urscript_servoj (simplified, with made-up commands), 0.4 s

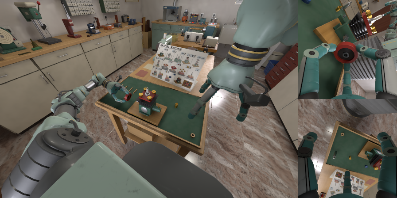R joints 112 14 -77 104 -110 127 139, 383 -3 292, 0 0 -100, 0 100 0, 142, tips 0 -82 147, 71 41 147, -71 41 147. L joints 31 65 -28 56 -83 129 -147, 420 435 87, 8 -97 -24, 2 -24 97, 52, tips 0 31 146, 31 -19 147, -30 -18 147. Torso joints 276. Base. Head 33 44. Camera 94 48 535, 60 39 -70, 55 -84 0
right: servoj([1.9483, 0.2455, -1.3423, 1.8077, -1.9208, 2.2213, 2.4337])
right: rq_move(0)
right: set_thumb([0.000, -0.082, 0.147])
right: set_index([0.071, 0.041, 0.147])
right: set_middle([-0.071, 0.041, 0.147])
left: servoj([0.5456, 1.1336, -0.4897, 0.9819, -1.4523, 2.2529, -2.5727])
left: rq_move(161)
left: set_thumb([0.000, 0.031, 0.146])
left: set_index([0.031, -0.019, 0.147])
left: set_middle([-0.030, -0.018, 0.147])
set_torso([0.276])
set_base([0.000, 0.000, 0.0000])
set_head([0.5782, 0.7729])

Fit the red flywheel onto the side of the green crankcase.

right: servoj([1.9484, 0.2462, -1.3420, 1.8089, -1.9206, 2.2215, 2.4341])
left: servoj([0.5572, 1.0641, -0.5740, 0.8056, -1.4653, 2.4307, -2.8142])
left: rq_move(188)
left: set_thumb([0.000, 0.023, 0.144])
left: set_index([0.015, -0.012, 0.142])
left: set_middle([-0.015, -0.012, 0.142])
